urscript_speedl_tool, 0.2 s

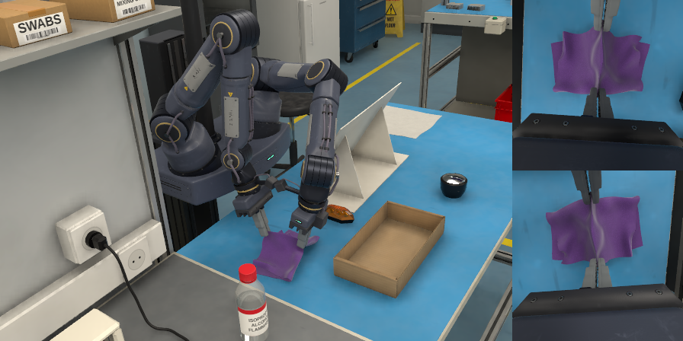R -45 819 1197, 25 96 -16, -54 0 -84, 2. L 52 819 1136, -20 97 13, 55 0 84, 3. Base. Camera 880, -4 47 88, 100 8 0

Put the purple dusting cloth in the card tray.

speedl(in_tool([0.002, 0.000, -0.013, 0.00, 0.00, 0.00]), a=5) # right
rq_move(252) # right
speedl(in_tool([0.004, -0.001, -0.011, 0.00, 0.00, 0.00]), a=5) # left
rq_move(254) # left
set_base([0.000, 0.000, 0.00])
